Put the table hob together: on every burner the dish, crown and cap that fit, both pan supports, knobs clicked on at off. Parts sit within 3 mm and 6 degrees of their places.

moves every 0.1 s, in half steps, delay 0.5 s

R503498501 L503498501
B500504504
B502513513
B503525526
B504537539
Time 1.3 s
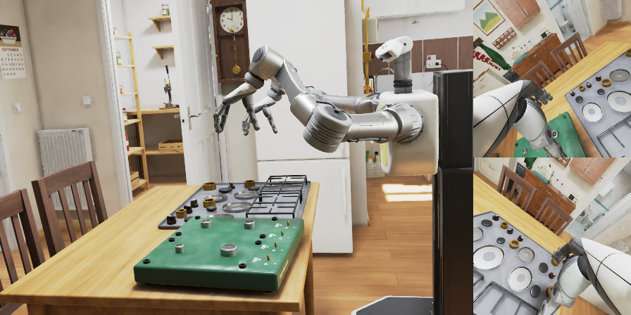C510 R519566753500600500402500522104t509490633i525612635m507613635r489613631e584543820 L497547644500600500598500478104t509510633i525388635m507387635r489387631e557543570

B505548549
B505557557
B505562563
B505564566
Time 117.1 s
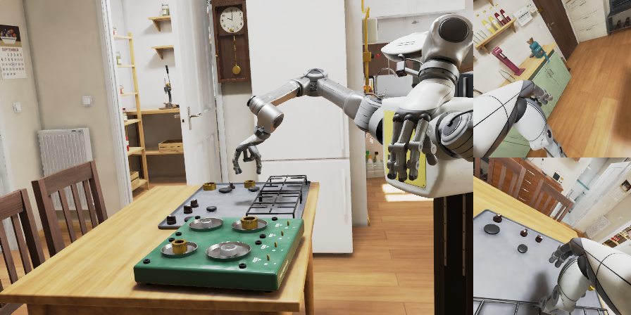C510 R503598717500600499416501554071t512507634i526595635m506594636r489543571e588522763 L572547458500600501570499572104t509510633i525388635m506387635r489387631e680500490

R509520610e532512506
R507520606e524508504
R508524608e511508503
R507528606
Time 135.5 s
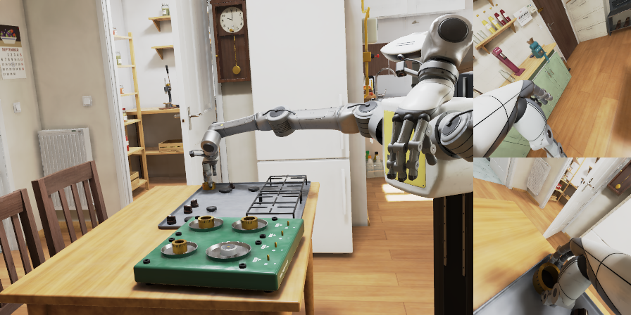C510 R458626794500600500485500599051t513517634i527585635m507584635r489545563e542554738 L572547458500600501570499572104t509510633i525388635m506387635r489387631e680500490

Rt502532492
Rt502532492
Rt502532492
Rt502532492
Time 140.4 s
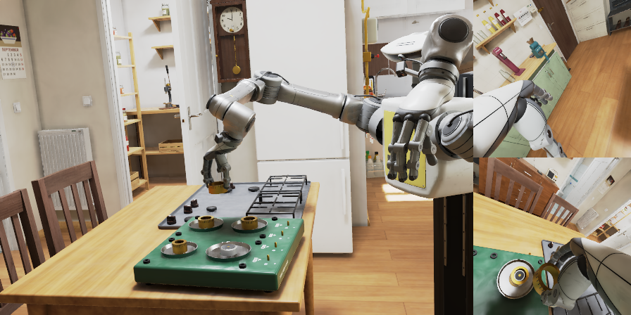C510 R478588619501600500430500571051t513517634i526584636m507584635r489546560e525518680 L572547458500600501570499572104t509510633i525388635m506387635r489387631e680500491

R514516390498488501500t501532492
R514522393498488501500t501532492
R512530401499490503500t501532492
R511540411499490503500t501532492
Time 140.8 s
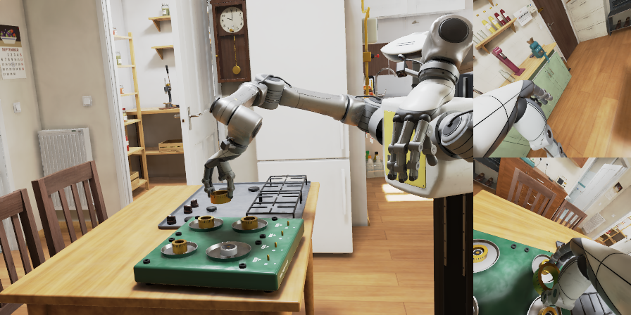C510 R481590592502600501424501565051t513517634i526584636m507584635r489546560e526522654 L572547458500600501570499572104t509510633i525388635m506387635r489387631e680500491

R508544429498492501500t501532492
R506544456497494502500t501532492
R503538482t501532492
R501526497t501532492
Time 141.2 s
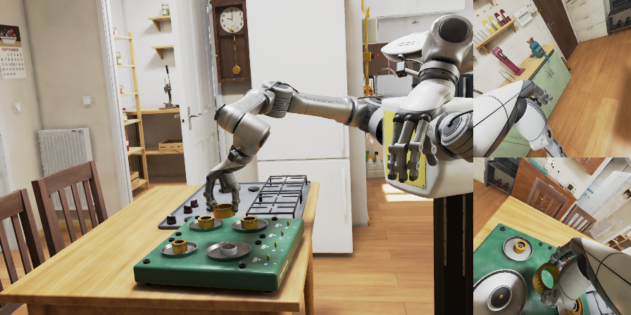C510 R484594569502600501419501558051t513517634i526584636m507584635r489546560e532529633 L572547457500600501570499572104t509510633i525388635m506387635r489387631e680500491

R501512502t501532492
Rt501532492
Rt501532492
Rt501532492
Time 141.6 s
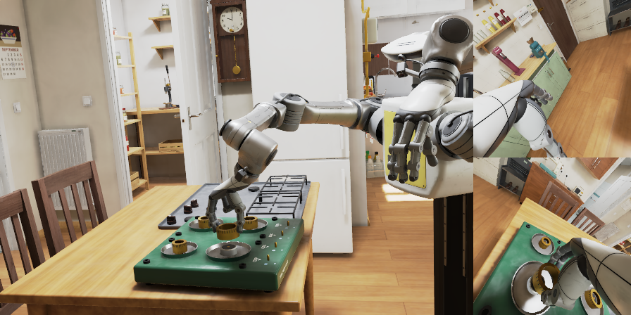C510 R486604555502600501416501554051t513517634i526584636m507584635r489546560e536537622 L572547457500600501570499572104t509510633i525388635m506387635r489387631e680500491

R504498502t501532492
R502498503t501532492
R501500506498500501500t501532492
R501504509497500502500t501532492
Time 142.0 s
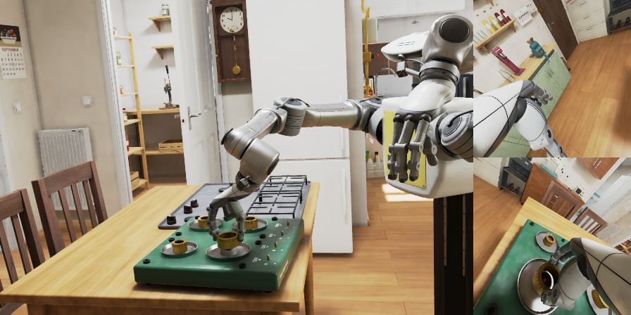C510 R486607555501600500416501554051t513517634i526584636m507584635r489546560e536538622 L572547457500600501570499572104t509510633i525388635m506387635r489387631e680500491

R501508506t501532492
R500508504t501532492
R501508502t501532492
R501508502t501532492
R502508503t501532492
R502506503t501532492
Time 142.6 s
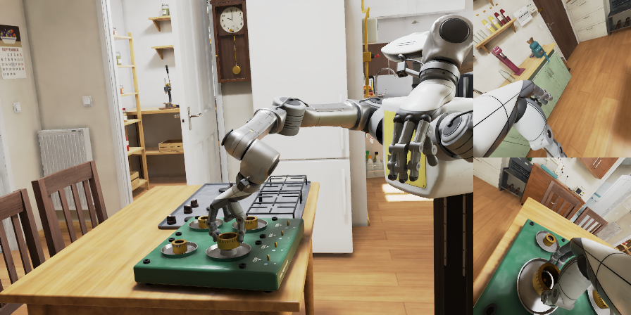C510 R485608556501600499416501554051t513517634i526584636m507584635r489546560e535538623 L572547457500600501570499572104t509510633i525388635m506387635r489387631e680500491

R504506502t501532492
R504508502t501532492
R504508502t501532492
R501504502t501532492
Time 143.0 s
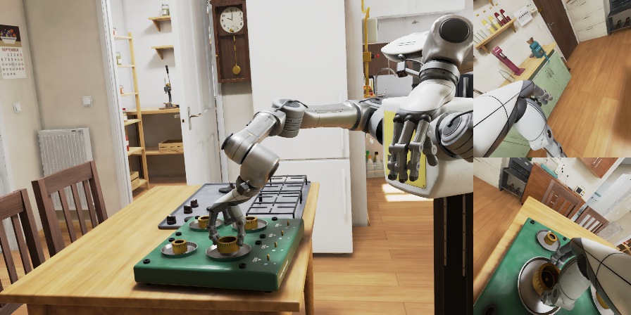C510 R485611556501600499416501554051t513517634i526584636m507584635r489546560e535540623 L572547457500600501570499572104t509510633i525388635m506387635r489387631e680500491

Rt501532492
Rt501533492
Rt501532492
R501504502t500526495i498487498m500487497
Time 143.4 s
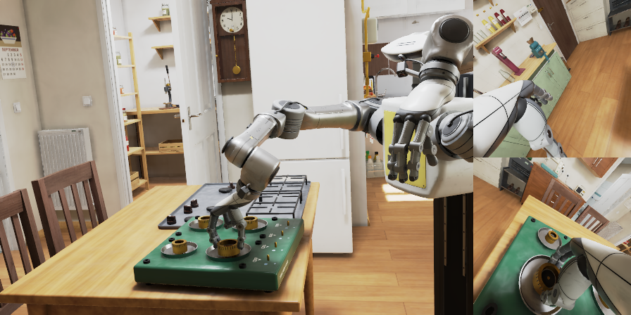C510 R485613556500600499416501554051t513517634i526584636m507584635r489546560e535541623 L572547457500600501570499572104t509510633i525388635m506387635r489387631e680500491

Rt500510499i499495500m500495499
R501502502t500500499i500501500m500501500
Rt500500499
R504500502i500501500m500501500
Rt500500501i500501500m500501500
R504494502t500498501i500503500m500502500
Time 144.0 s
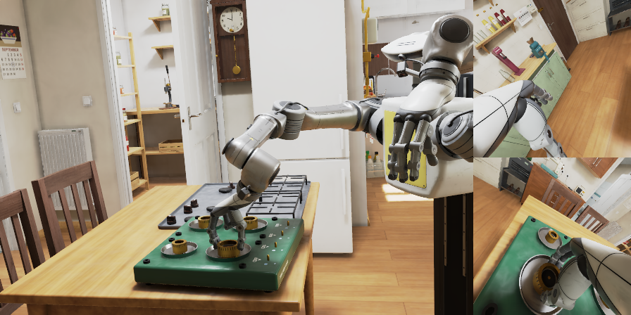C510 R485613556500600499416501554052t513516634i526584636m507584635r489546560e535541623 L572547457500600501570499572104t509510633i525388635m506387635r489387631e680500490

R502484503t499494500i500506500m500506500r500499503
R501470506t499493500i500508500m500509500r500499506
R498460527i499506500m500507500r500499506
R496456554i499502500m500503500r500499506
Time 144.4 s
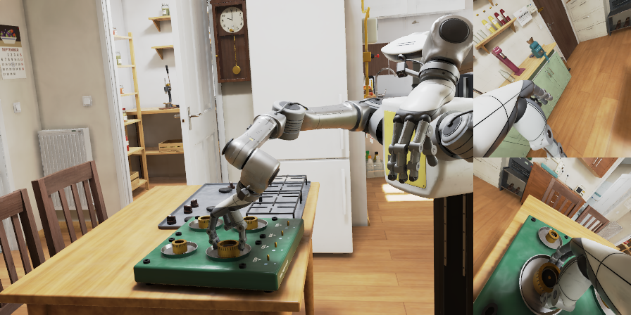C510 R485613556500600499416501554056t513514633i526586636m507586635r489546560e535541623 L572547457500600501570499572104t509510633i525388635m506387635r489387631e680500490

R492460582r500499505
R489468601t500501500r500499504
R489476611502500499500
R489484615
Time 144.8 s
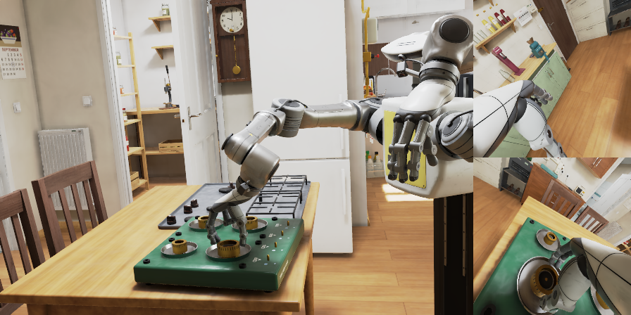C510 R485608558500600499416501554070t512508634i526594636m507594635r489545566e534537626 L572547457500600501570499572104t509510633i525388635m506387635r489387631e680500491

R489490615
R489492615
R489496615
R489498615
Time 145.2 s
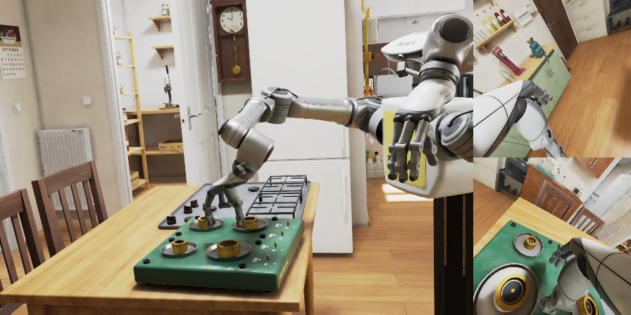C510 R482601577500600498416500553071t512507634i525594636m507595635r489544571e526528646 L572547458500600501570499572104t509510633i525388635m506387635r489387631e680500491

R489500615
R488502613
R489504611
R490506612
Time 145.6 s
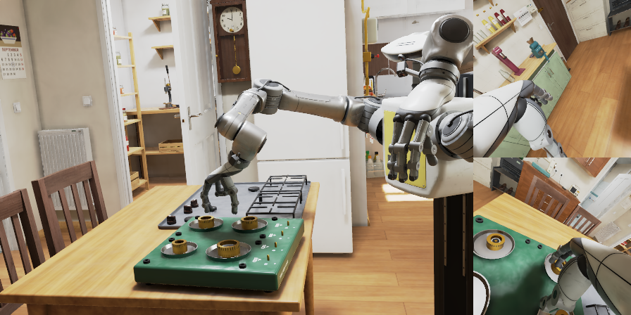C510 R479600601500600498415500553071t512508634i525594636m507595635r489544571e523524669 L572547458500600501570499572104t509510633i525388635m506387635r489387631e680500490

R490508612
R490510612
R489510611
R489512611
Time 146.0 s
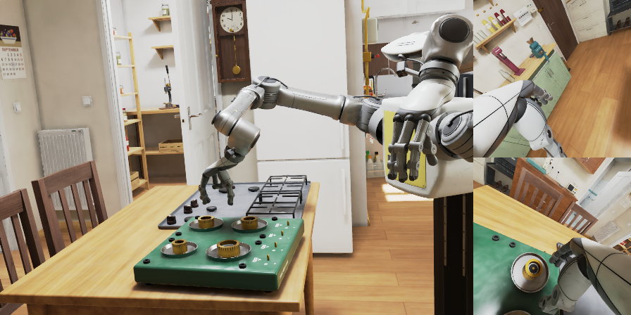C510 R476601625500600499416501554071t512508634i525594636m507595635r489544571e525522690 L572547458500600501570499572104t509510633i525388635m506387635r489387631e680500490

R490514610
R490516610503502501500
R490518610e535508561
R489522608e535510556
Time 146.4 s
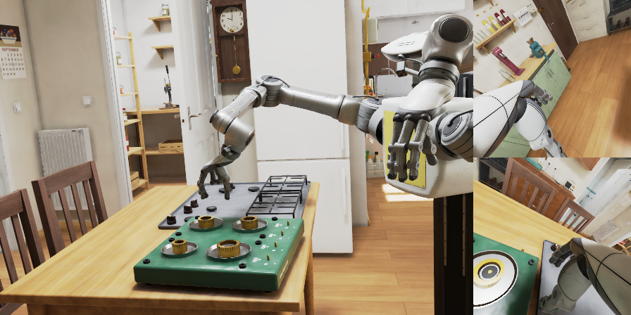C510 R473603646500600499416501554071t512508634i525594636m507595635r489544571e529522706 L572547458500600501570499572104t509510633i525388635m506387635r489387631e680500490

R489526608e535514553
R490530605e535514549
R492536597
R493540584
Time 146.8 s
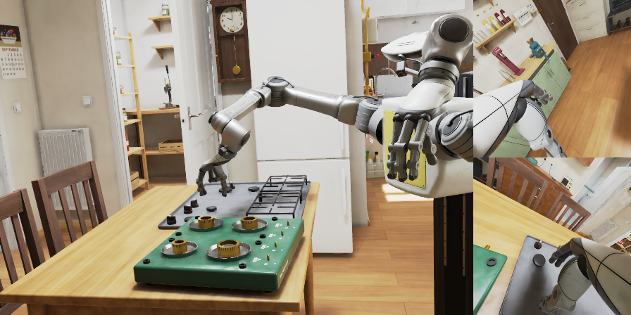C510 R470607673500600500416500554071t512508634i525594636m507595635r489544571e538524726 L572547458500600501570499572104t509510633i525388635m506387635r489387631e680500490

R496542559
R498540534
R500530514
R502516503
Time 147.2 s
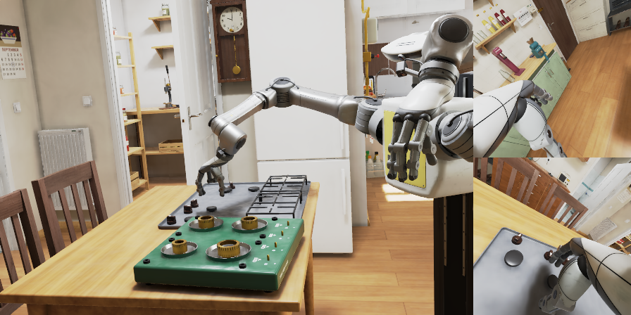C510 R467614695500600500416500554071t512508634i525594636m507595635r489544571e546527738 L572547458500600501570499572104t509510633i525388635m506387635r489387631e680500490

R502506499
hold
hold
hold
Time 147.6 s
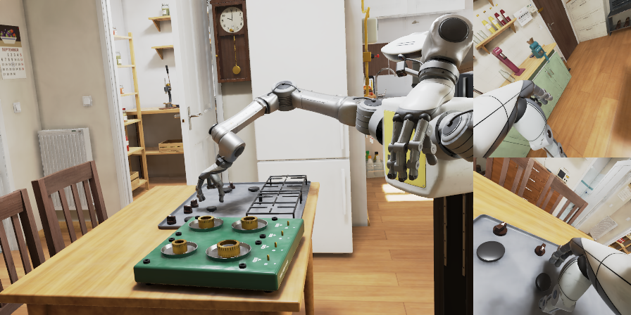C510 R466622704500600500416500554071t512508634i525594636m507595635r489544571e547530740 L572547458500600501570499572104t509510633i525388635m506387635r489387631e680500490

hold
hold
R500498500
hold
hold
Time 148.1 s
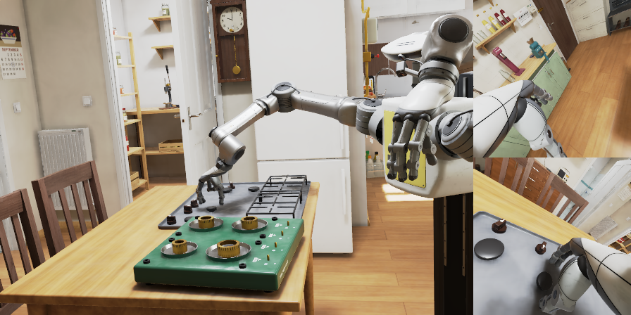C510 R465623704500600500416500554071t512508634i525594636m507595635r489544571e547531740 L572547458500600501570499572104t509510633i525388635m506387635r489387631e680500490

hold
R503510501t500503500i500499500m500497500
R503524501t501506500i500495500m500493500
R503530501t501509500i500492500m500490500
R503526498t502510500i500490500m500489500
R503514498t502510500i500489500m500490500
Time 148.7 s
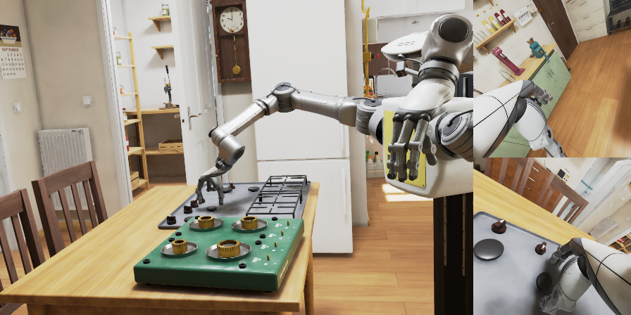C510 R465623705500600500416500554071t512508634i525594636m507595635r489544571e547531740 L572547458500600501570499572104t509510633i525388635m506387635r489387631e680500490

Rt502510500i500489500m500490500
R502498499t501509500i500489499m500490500
Rt501509501i500489500m500489500
Rt500499500i500498500m500499500
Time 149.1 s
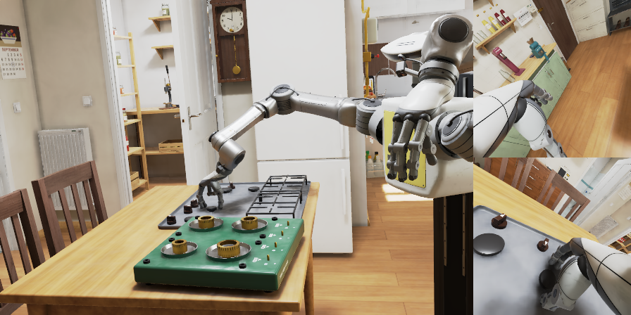C510 R465629705500600500416500554053t513516634i525586636m507584635r489544571e545534739 L572547458500600501570499572104t509510633i525388635m506387635r489387631e680500490

Rt501510497i499496498m500496497r500500499
Rt502522493i498491497m499491495r500500497
Rt503529491i498487496m499487495
R502492499t502527492r500500497
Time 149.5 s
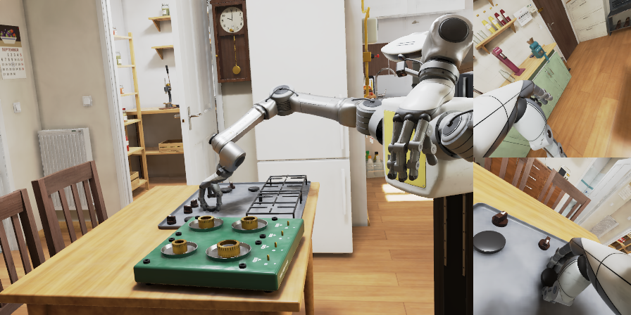C510 R465630705500600500416500554034t514524634i526575636m507575636r489544571e545534739 L572547458500600501570499572104t509510633i525388635m506387635r489387631e680500490

R502484499t502528491i499485496m500486495r500500497
R502478499t502527492r500500497
R503474498t502527491r500501497
R503478498t502528491r500501497
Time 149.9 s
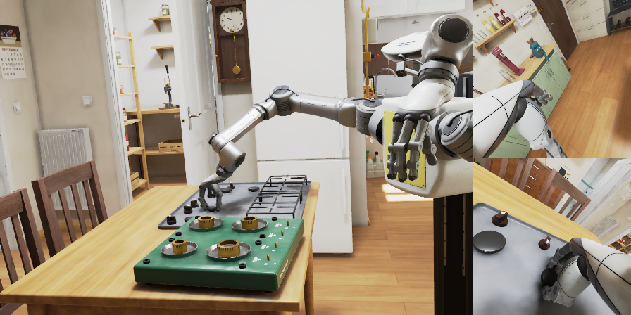C510 R465630705500600500416500554032t515526634i525574635m507574635r489544569e545534739 L572547458500600501570499572104t509510633i525388635m506387635r489387631e680500490

R503484498t502528491r500501497
Rt502528491r500501497
Rt502528491
R502496499t502528491r500501498
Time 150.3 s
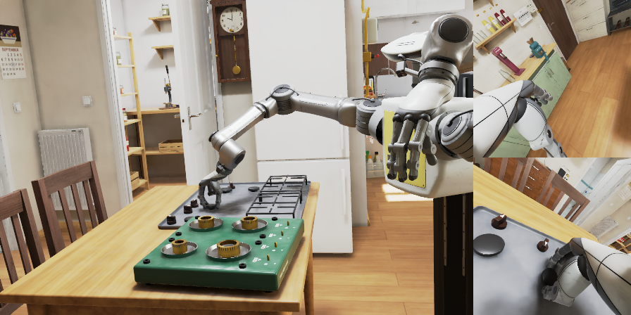C510 R465626705500600500416500554031t515526634i526574635m507574635r489544565e546533740 L572547458500600501570499572104t509510633i525388635m506387635r489387631e680500490

Rt502528491r500501499
R502494499t502528491
R501484494500498500500t503528491i497486496
R500472486t503528491
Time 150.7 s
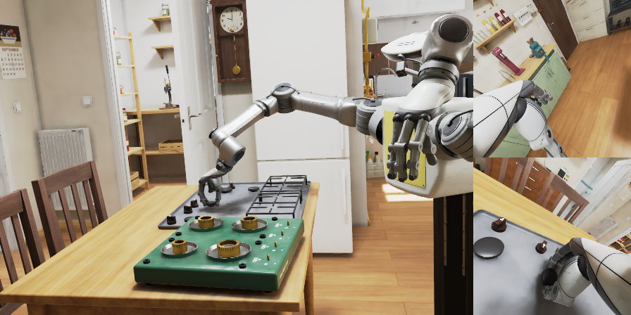C510 R465625705500600500416500554031t515526634i527574635m507574635r489546561e547532740 L572547458500600501570499572104t509510633i525388635m506387635r489387631e680500490

R499460465500494500500t503528491
R497454443500492500500t503528491
R493452420500490500500t503528491e471480461
R491454402500486500500t503528491
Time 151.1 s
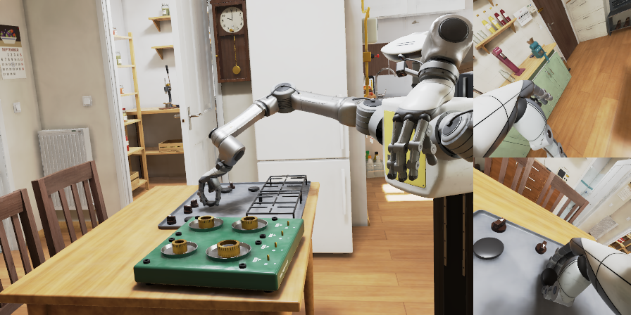C510 R465624705500600500416500554031t515526634i527574635m507574635r489546560e547532740 L572547458500600501570499572104t509510633i525388635m506387635r489387631e680500490

R490458393500484500500t503528491
R491464390500484500500t502528491
R488468390500484500500t502528491
R488470390500484500500t502528491
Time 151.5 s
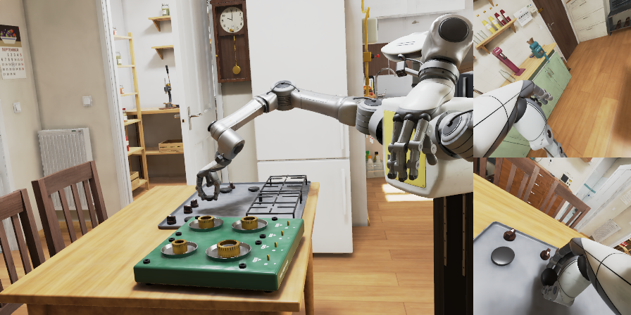C510 R465616696500600500414500550032t515526634i526574635m507574635r489546560e546529739 L572547458500600501570499572104t509510633i525388635m506387635r489387631e680500490

R490472389500484500500t502528491
R490476389498484501500t502528491
R492478388498484501500t502528491
R490480389501484502500t502528491
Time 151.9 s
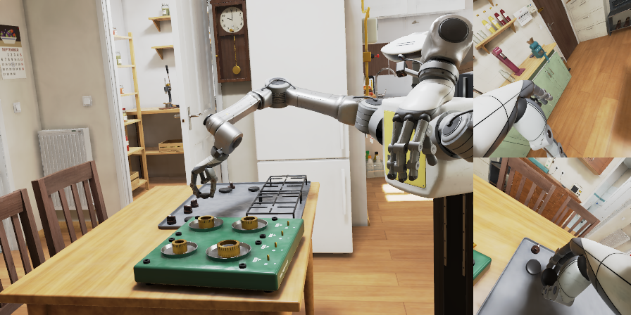C510 R462608674500600500408500540032t515526634i526574635m507574635r489546560e539526728 L572547458500600501570499572104t509510633i525388635m506387635r489387631e680500490

R489480387501484502500t502528491e470498413
R490484386498484501500t502528491
R492486388498484501500t502528491
R490486389498484501500t502528491
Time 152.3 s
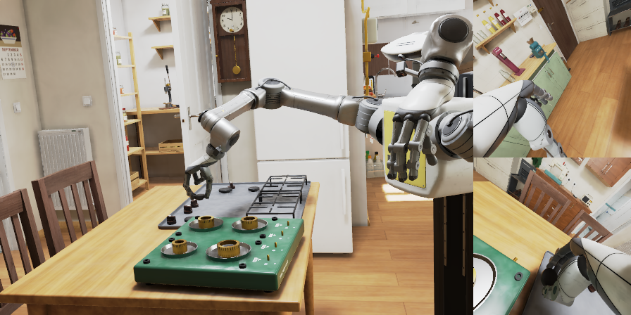C510 R459603647501600500404501528032t515526634i526574635m507574635r489546560e530525711 L572547458500600501570499572104t509510633i525388635m506387635r489387631e680500490

R489488387499482503500t502528491
R490490386499482503500t502528491
R492496388498484501500t502528491
R490498389498484501500t502528491
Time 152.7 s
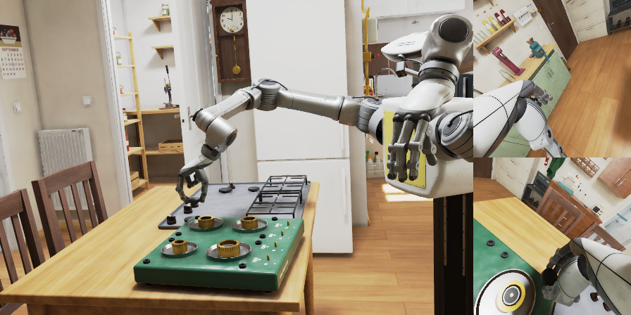C510 R457599623501600500401501516032t515526634i526574635m507574635r489546560e524525693 L572547458500600501570499572104t509510633i525388635m506387635r489387631e680500490

R490502389499484503500t502528491
R490508389499484503500t502528491
R490516396498486501500t502528491
R492524411498486501500t502528491
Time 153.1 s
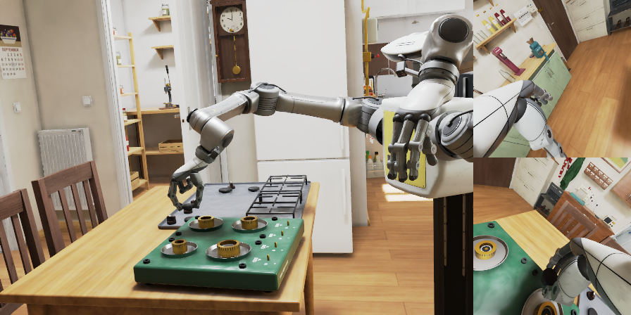C510 R455598602501600500400501505032t515526634i526574635m507574635r489546560e522527679 L572547458500600501570499572104t509510633i525388635m506387635r489387631e680500491

R496530437498490504500t502528491
R498534463498494504500t502528491
R499528487t502528491
R501518497t502528491
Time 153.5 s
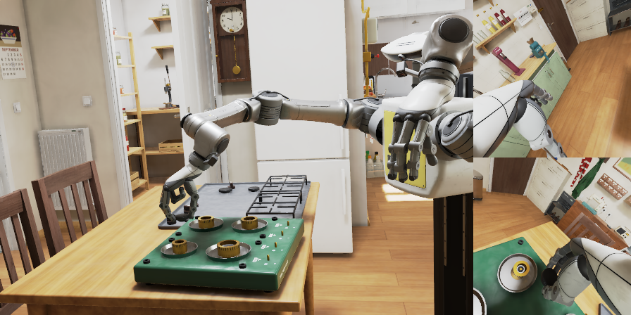C510 R453599578501600500400501493032t515526634i526574635m507574635r489546560e522533657 L572547458500600501570499572104t509510633i525388635m506387635r489387631e680500491

Rt502528491
Rt502528491
Rt502528491
Rt502528491
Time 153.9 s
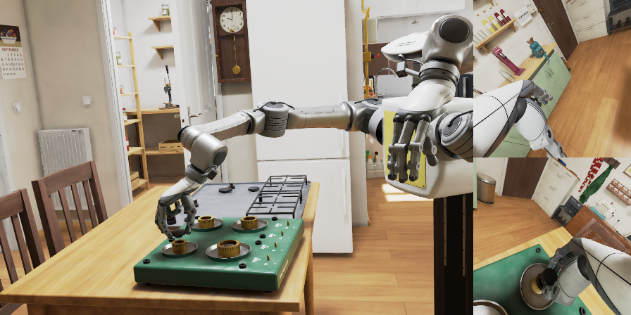C510 R452606565501600500401501487032t515526634i526574635m507574635r489546560e526543641 L572547457500600501570499572104t509510633i525388635m506387635r489387631e680500491

Rt502528491
Rt502528491
R505498504t502528491
R504498507t502528491
Rt502528491
R504498502t502528491
Rt502528491
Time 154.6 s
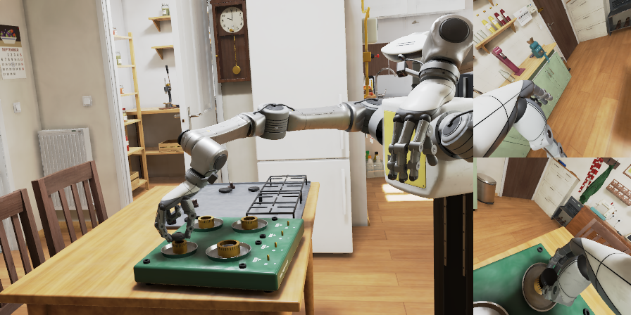C510 R451607565500600499401500487032t515526634i526574635m507574635r489546560e526543641 L572547457500600501570499572104t509510633i525388635m506387635r489387631e680500491

Rt502528491
Rt502528491
R504500502t502528491
R504504502t502528491
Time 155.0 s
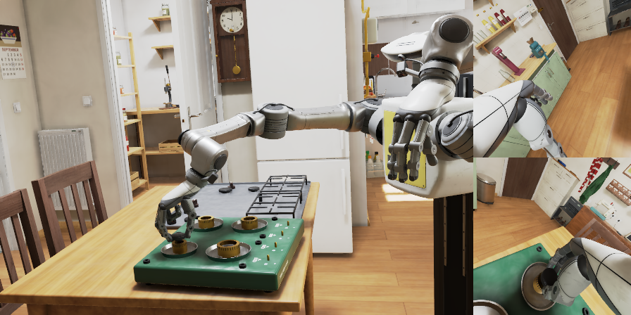C510 R451608566500600499401500487032t515526634i526574635m507574635r489546560e526543642 L572547457500600501570499572104t509510633i525388635m506387635r489387631e680500491

R504508502t502528491
R503508501t502528491
R503508501t502528491
R506508501501500502500t502528491
R506506501t502528491
Rt502528491
Rt501528491
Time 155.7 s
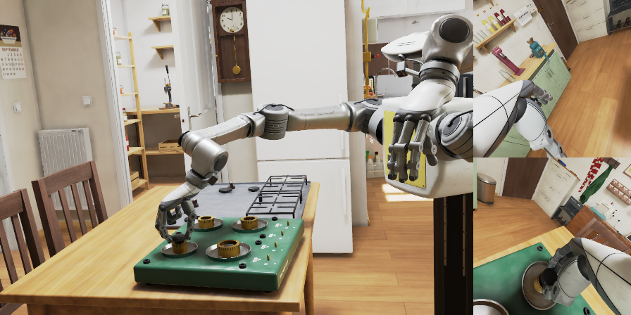C510 R451609566500600499401500487032t515526634i526574635m507574635r489546560e525544642 L572547458500600501570499572104t509510633i525388635m506387635r489387631e680500491

Rt501528491
Rt501524493i499488497m499489496
Rt500510498i499495499m500495499
R503500501t500499500i499500500m501500500
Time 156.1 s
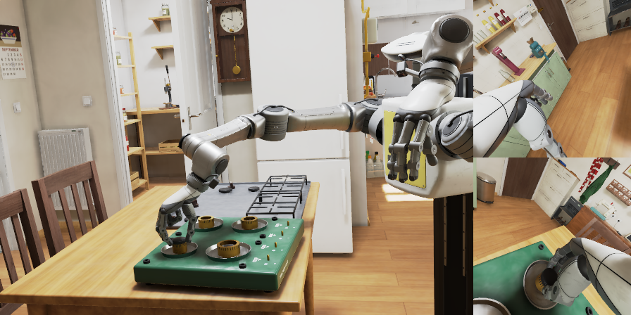C510 R452610566500600500401500487031t515526634i526574635m507574635r489546560e526544641 L572547458500600501570499572104t509510633i525388635m506387635r489387631e680500491

R503498501i500501500m500501500
Ri500501500
Rt500500499i500501500m500501500
R504496502t500499500i500502500m500502500
R503488508500502500500t499495500i500506500m500507500r500499502
R502476515t499492500i500509500m500510500r500499505
R502470534500508500500t498490500i500510500m500511500r500499506
R503470557500512500500t498490500i500510500m500510500r500499506
R503474581500518500500t499492500i500509500m500508500r500499505
R502478598500522500500t499495500r500499504
